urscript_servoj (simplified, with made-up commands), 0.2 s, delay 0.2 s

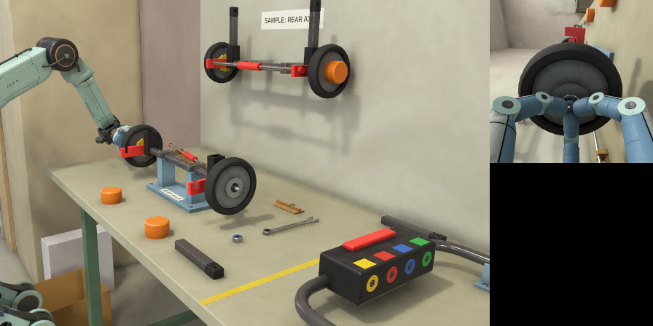R joints -18 45 94 -76 101 0, 472 -82 98, 0 -100 0, 46 0 -89, 7, tips 0 -13 133, 9 5 133, -9 5 133. Torso joints 157. Base. Camera -106 -1440 422, 58 78 -25, 81 -59 2
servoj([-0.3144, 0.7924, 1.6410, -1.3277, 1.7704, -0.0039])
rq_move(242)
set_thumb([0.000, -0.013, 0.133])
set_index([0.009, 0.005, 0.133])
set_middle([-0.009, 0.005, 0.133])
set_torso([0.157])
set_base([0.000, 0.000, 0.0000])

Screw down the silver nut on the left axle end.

servoj([-0.3144, 0.7893, 1.6433, -1.3296, 1.7693, 0.9393])
rq_move(255)
set_thumb([0.000, -0.006, 0.127])
set_index([-0.001, -0.001, 0.125])
set_middle([0.001, 0.000, 0.125])
